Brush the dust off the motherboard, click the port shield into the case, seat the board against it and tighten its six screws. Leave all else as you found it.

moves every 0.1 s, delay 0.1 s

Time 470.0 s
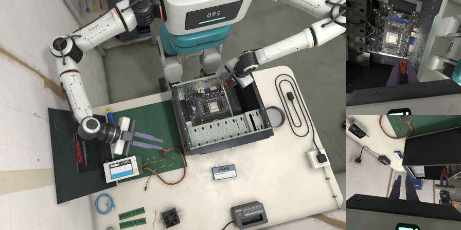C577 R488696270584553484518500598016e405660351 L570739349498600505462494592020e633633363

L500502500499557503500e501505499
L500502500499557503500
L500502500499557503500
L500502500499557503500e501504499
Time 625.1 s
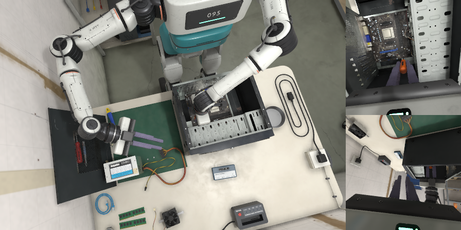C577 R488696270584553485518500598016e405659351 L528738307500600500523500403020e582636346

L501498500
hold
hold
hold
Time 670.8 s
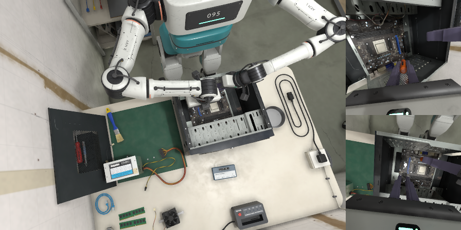C577 R529732317499600502597501525016e456653315 L544740341443582501419444482020e647662371

R500544506498500499500
R500541505
R500538504
R499536504e504518501
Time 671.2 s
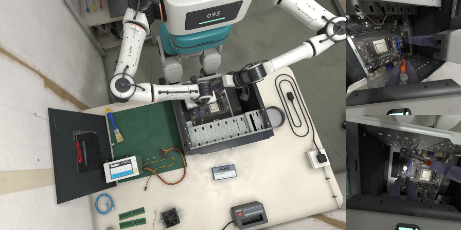C577 R529752320500600500597500525016e458663315 L544740341443582501419444482020e647662371

R499534503e505515501
R499523502
R500511501
hold
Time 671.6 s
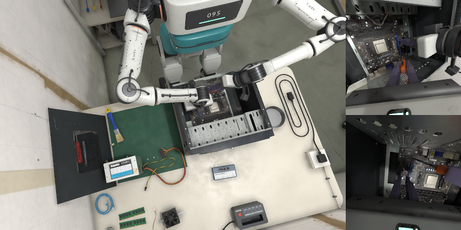C577 R528764321500600500597500525016e459668315 L544740341443582501419444482020e647662371

R500500500
hold
hold
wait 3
R501479497
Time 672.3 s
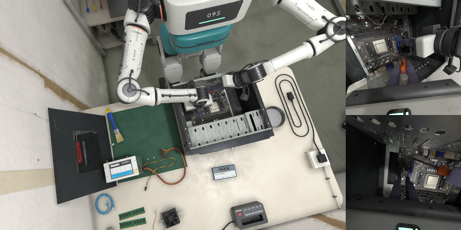C577 R529764321500600500597500525016e459668315 L544740341443582501419444482020e647662371

R502457493
R502449492
R501451491e496472499
R501452489502500501500e497472500 Le500500500
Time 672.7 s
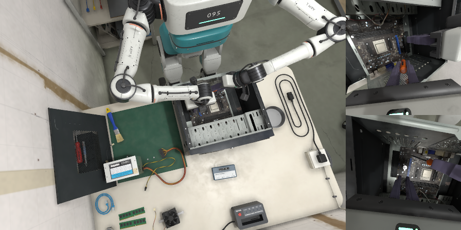C577 R529744318500600500597500525016e456658315 L544740341443582501419444482020e647662371

R501452488
R500452487503500501500
R499453486
R495457484502499501500
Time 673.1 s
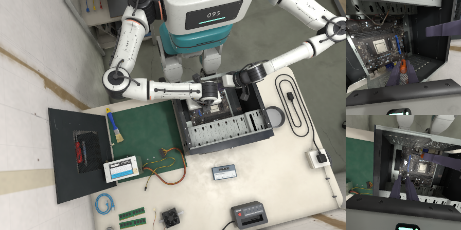C577 R529723312499600503597500525016e455648315 L544740341443582501419444482020e647662371

R488464482501497501500
R476476479500494500500e480489507
R465487476500491500500e472495509
R459492474499490500500e468500511
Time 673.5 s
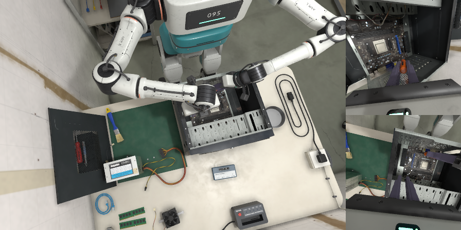C577 R520711303499600504594500533016e447643318 L544740341443582501419444482020e647662371

R458494473498490499500e470500512 L498500499501501499500
R458494474498490500500 L490499498502501494500
R457494474499490500500 L480497497503502487500
R457494473499490500500 L476496497504503484500
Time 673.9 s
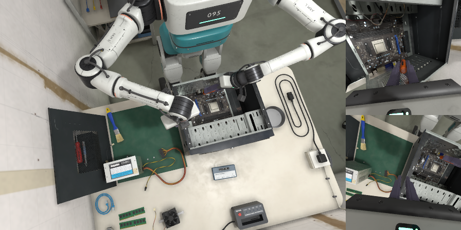C577 R501708291500600502588499547016e434644324 L539739340451587505414453482020e640659363

R459495475498490500500 L476496497504503484500
R473496483498493500500 L477496496504502484500
R488498492499497500500 L476495496504502484500
R496499497 L476495497504502485500
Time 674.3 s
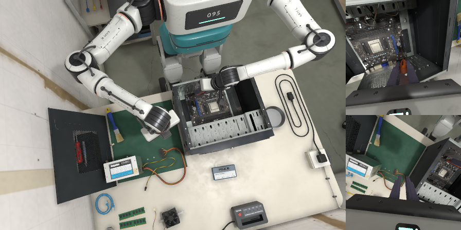C577 R489706283501600500583499556016e428646327 L529737338475596513404477483020e616652348

L477496497504503485500
L480498497503502487500
L483500498502501491500
L490504499501501495500
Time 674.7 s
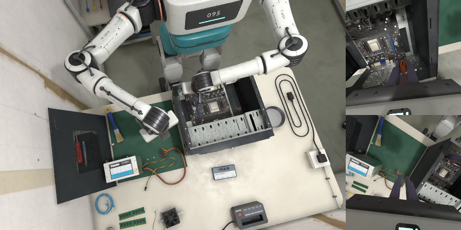C577 R488706283500600500583500556016e428645327 L519737337495598519401498486020e594650344

L496508500
L500508500
L500506499
L500504499
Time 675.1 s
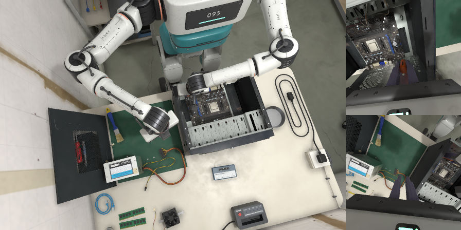C577 R489706283500600500583500556016e428645327 L519739337496598519401498486020e591652343

L500502500
hold
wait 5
L500500501
hold
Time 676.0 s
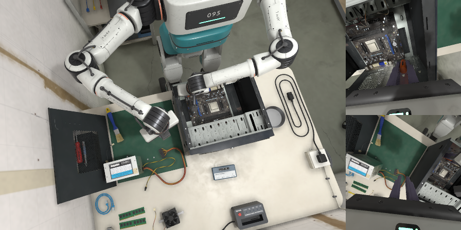C577 R489706283500600500583500556016e428645327 L519740337495598519401498486020e592652343

L501500501
hold
hold
L500500501
hold
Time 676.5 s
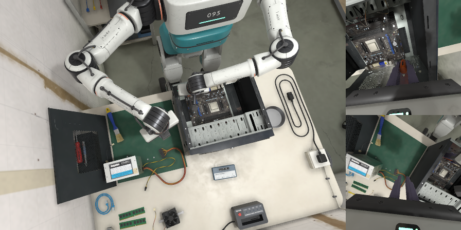C577 R489706283500600500583500556016e428645327 L519740338495598519401498486020e592652343

hold
hold
L501500501
hold
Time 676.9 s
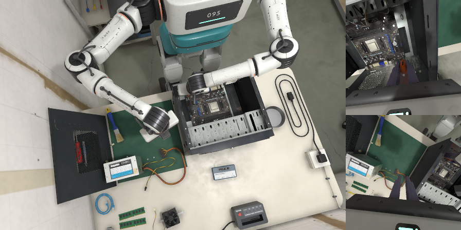C577 R489706283500600500583500556016e428645327 L519740338495598519401498486020e592652343

hold
hold
hold
L500499501
hold
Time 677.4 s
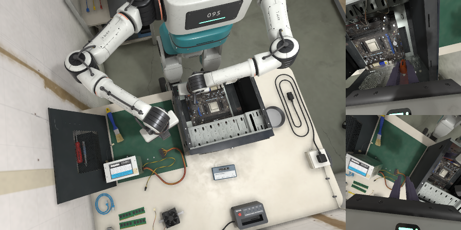C577 R489706283500600500583500556016e428645327 L519740338495598519401498486020e592652343

hold
hold
hold
hold
hold
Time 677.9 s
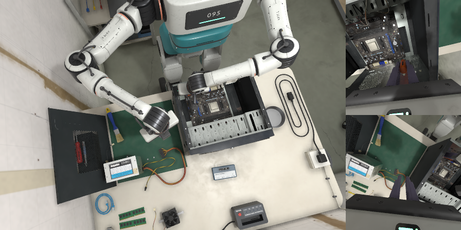C577 R489706283500600500583500556016e428645327 L519740338495598519401498486020e592652343

hold
L499500498
L498499497
L497496498
L496494499
L497496499
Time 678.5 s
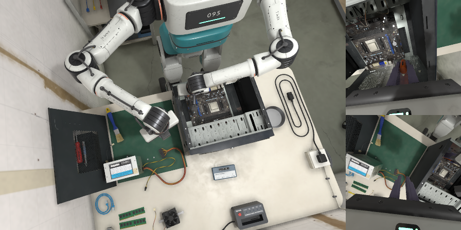C577 R489706283500600500583500556016e428645327 L518739337495598519401498486020e591652343

L498498500
hold
hold
hold
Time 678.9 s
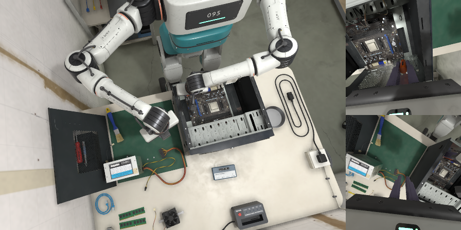C577 R489706283500600500583500556016e428645327 L518738337495598519401498486020e591651343

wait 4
L505499504499500500500
L508499507
L508500507
L505502505500500500500
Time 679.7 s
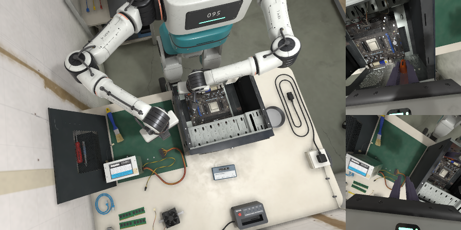C577 R489706283500600500583500556016e428645327 L520738339495598518401498486020e594650344

L502503502
L500502500
L499501499
L499500499
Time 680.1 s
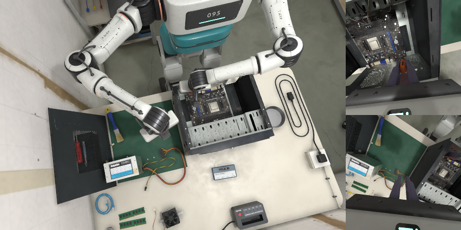C577 R489706283500600500583500556016e428645327 L521739340495598518401498486020e594651344

L499500499
L498500499
hold
L499500499
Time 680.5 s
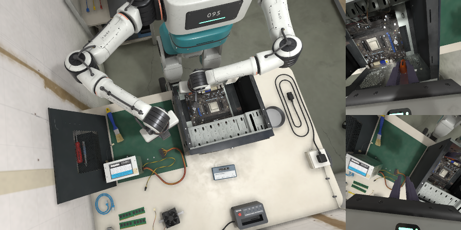C577 R489706283500600500583500556016e428645327 L520739339495598518401498486020e593651344

L499500498
hold
L499499499
hold
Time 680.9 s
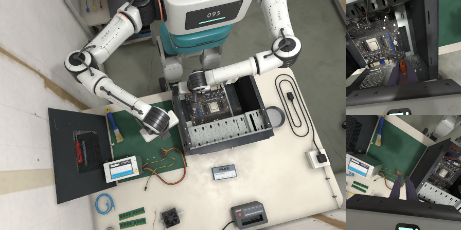C577 R489706283500600500583500556016e428645327 L520739339495598518401498486020e593651344

L500498500
L500497501
hold
L500499500
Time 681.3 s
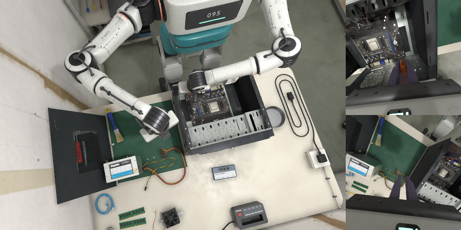C577 R489706283500600500583500556016e428645327 L520738339495598518401498486020e593650344

hold
hold
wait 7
L500499500500483497500
L500499500501465494500e496488501
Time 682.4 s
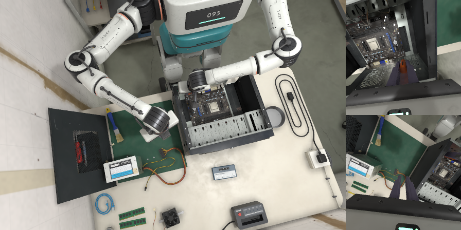C577 R489706283500600500583500556016e428645327 L520738339495598517403500476020e593650344

L500500501501459493500
L499500501501460493500
L499499501501460493500
L500500500501459493500
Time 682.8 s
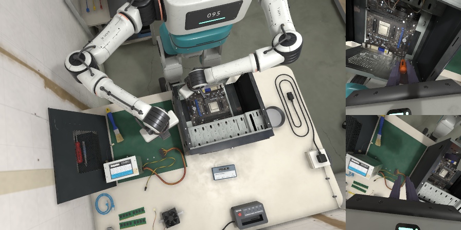C577 R489706283500600500583500556016e428646327 L519738339496599516436509424020e591644344

L500500500501459493500
L500500501501462493500
L500500500501476496500
hold
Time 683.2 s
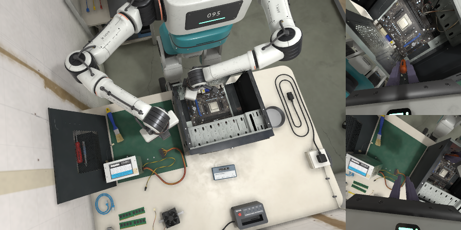C577 R489706283500600500583500556016e428646327 L519738340496599515483514402020e589640345

L500499500500499500500
L500499500
hold
hold
hold
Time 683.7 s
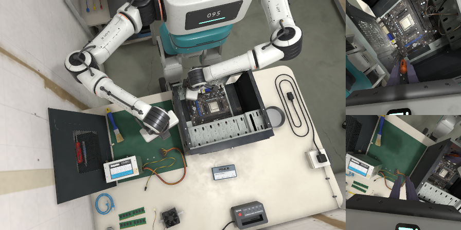C577 R489706283500600500583500556016e428646327 L519738340496599515483514402020e589640345

L500502500
L500503500
L500503500
L500503500
hold
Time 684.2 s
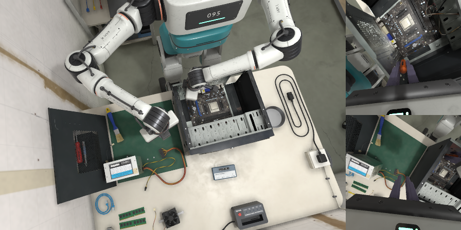C577 R489706283500600500583500556016e428646327 L519739339496599515483515402020e588641345

hold
L500502501499524504500
L500502501498548508500
L500502501497556509500
L500502501498556509500
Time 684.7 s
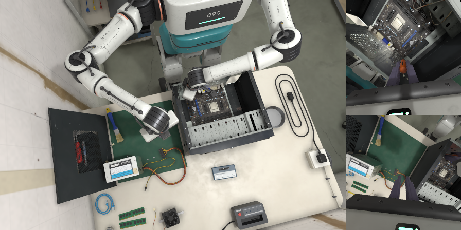C577 R489706283500600500583500556016e428646327 L519739340496599515441510420020e590644344

L500502501498556509500
L501502500498557509500
L501502500498557510500
L500502500498556510500
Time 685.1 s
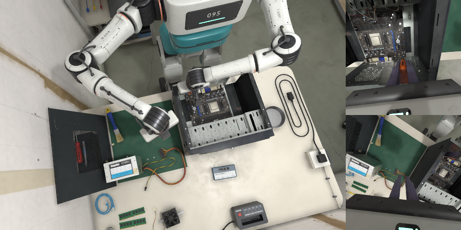C577 R489706283500600500583500556016e428646327 L520739340497599516400496503020e592650344

L500502500498556510500
L500502500497557509500
L500502500497557509500
L500502500498557509500
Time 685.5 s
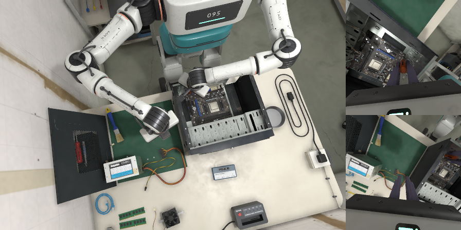C577 R489706283500600500583500556016e428646327 L520739340497599515429487570020e594654343

L500503500498557510500
L500503500498556509500
L500502500498556509500
L500502500499557509500
